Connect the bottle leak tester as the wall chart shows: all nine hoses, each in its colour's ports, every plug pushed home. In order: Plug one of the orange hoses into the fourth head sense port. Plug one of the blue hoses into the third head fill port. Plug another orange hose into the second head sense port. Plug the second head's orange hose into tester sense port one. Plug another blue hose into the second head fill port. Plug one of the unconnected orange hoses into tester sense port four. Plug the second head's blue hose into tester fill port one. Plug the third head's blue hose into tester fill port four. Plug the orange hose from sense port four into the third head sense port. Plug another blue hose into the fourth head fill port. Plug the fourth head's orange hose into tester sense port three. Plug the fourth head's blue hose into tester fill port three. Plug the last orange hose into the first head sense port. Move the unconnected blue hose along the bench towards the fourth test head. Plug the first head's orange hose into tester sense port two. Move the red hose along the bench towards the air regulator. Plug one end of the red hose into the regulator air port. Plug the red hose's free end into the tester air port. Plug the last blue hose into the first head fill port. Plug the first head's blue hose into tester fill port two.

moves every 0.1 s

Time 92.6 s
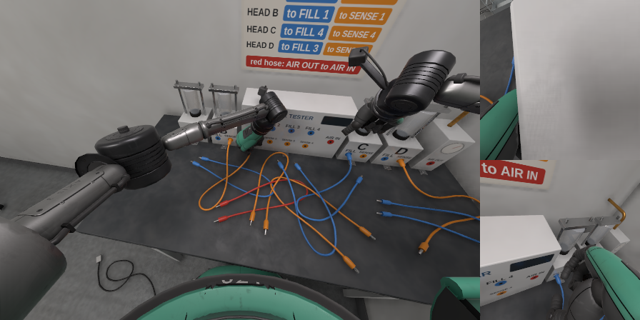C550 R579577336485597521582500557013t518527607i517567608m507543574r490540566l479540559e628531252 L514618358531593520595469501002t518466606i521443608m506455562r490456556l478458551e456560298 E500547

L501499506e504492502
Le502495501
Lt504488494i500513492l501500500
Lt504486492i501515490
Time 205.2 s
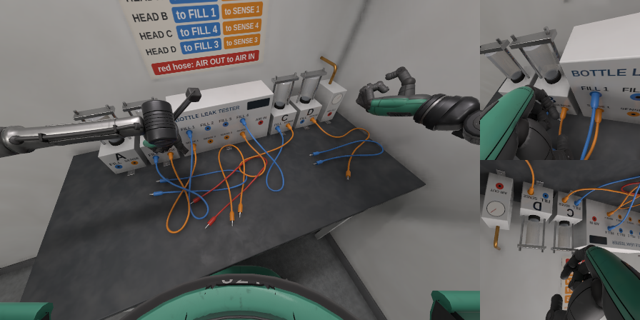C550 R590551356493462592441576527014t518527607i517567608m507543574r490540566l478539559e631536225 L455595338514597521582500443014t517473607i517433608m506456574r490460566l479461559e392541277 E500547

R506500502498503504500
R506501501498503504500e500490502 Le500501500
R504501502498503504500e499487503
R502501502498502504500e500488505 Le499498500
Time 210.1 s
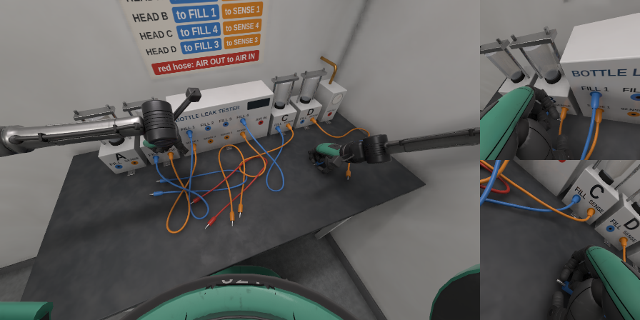C550 R576629342497600499461500592008t518531606i518563608m506543574r490540566l479539559e615517273 L455595338514597521582500443014t517473607i517433608m506456574r490460566l479461559e392541277 E500547

R503501492500495500500
R503501494500497500500t499496500i499504500
R503500500t499495500i499505500
R504500505499499500500t500495500
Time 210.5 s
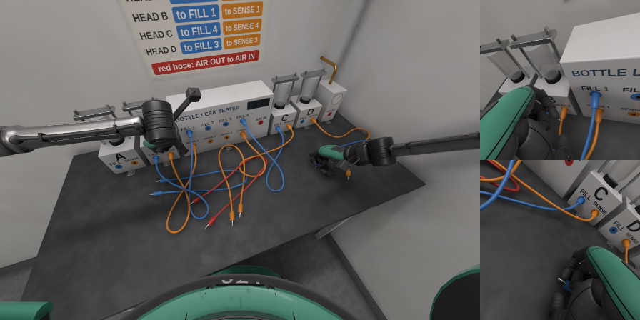C550 R577629340497600499457500590011t517529606i518565607m506543574r490540566l479539559e615517272 L455595338514597521582500443014t517473607i517433608m506456574r490460566l479461559e392541277 E500547

R506500508i499503500
R508500507t500500501
R508500505t500501500
R507500503t500504499i500496499m500500499r500500499
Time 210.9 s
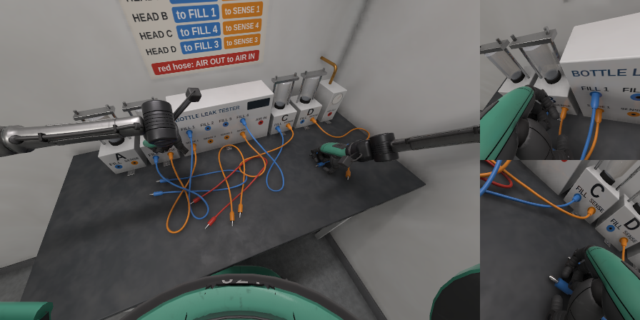C550 R580629343497600498456500590015t517526607i517569607m506543574r490540566l479539559e613516274 L455595337514597521582500443014t517473607i517433608m506456574r490460566l479461559e392541277 E500547

R504500501t500508497i501491497m500500497r500500497l500500498
R502500500t501512495i502488495l501500497
Rt500497501i500502502m500500501r500500501l500500501
Rl500500502
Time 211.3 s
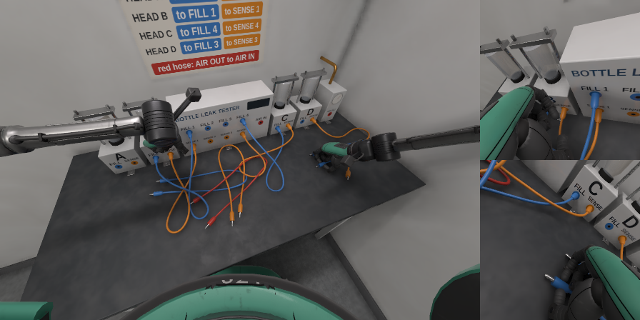C550 R582629343497600498456500590004t518533604i518561605m506543572r490540564l479539558e613516274 L455595337514597521582500443014t517473607i517433608m506456574r490460566l479461559e392541277 E500547

Rt500492503i499508503
Rt500497501i499504501
R500500500500500501500t500503500i500498500
R500500501498501504500t500506498i500494498
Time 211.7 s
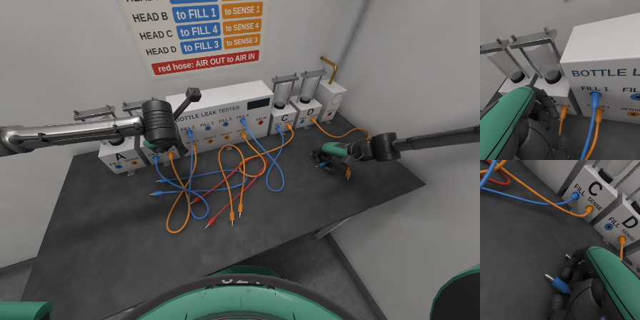C550 R582629344496600498456500590013t517527606i517567608m506543574r490540566l478539559e614516274 L455595338514597521582500443014t517473607i517433608m506456574r490460566l479461559e392541277 E500547

R500501501496502508500t501514494i502486494m500500497r500500497l501500498
R499501501495502511500t502521490i504480489
R500500500495502512500t502517492i503485492m500500497r500500497l501500497
R500500500495503512500t501511496i502489496m500500497r500500497
